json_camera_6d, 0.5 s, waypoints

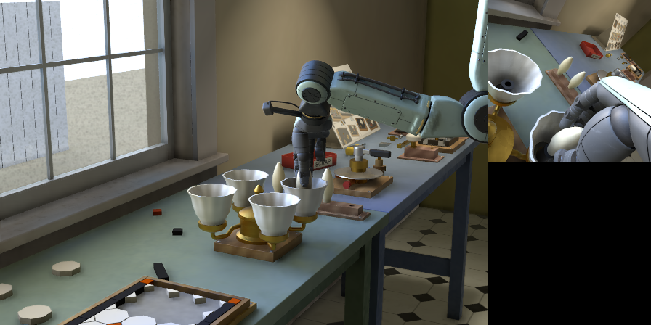R 136 30 1668, 1 97 24, 8 -24 97, 29, tips 19 32 149, 31 80 150, 8 81 150, -14 52 67. Base. Camera 1377, 0 -97 -23
{"arm": {"position": [0.136, 0.030, 1.668], "rotation": [-0.997, -0.013, 0.078, 0.079, -0.237, 0.968], "gripper": 0.029, "thumb": [0.019, 0.032, 0.149], "index": [0.031, 0.080, 0.150], "middle": [0.008, 0.081, 0.150], "ring": [-0.014, 0.052, 0.067]}, "base": [0.000, 0.000, 0.000]}

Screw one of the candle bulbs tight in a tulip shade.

{"arm": {"position": [0.138, 0.031, 1.668], "rotation": [-0.848, 0.128, -0.515, -0.530, -0.194, 0.825], "gripper": 0.037, "thumb": [0.019, 0.029, 0.149], "index": [0.031, 0.083, 0.150], "middle": [0.008, 0.084, 0.150], "ring": [-0.014, 0.051, 0.074]}, "base": [0.000, 0.000, 0.000]}
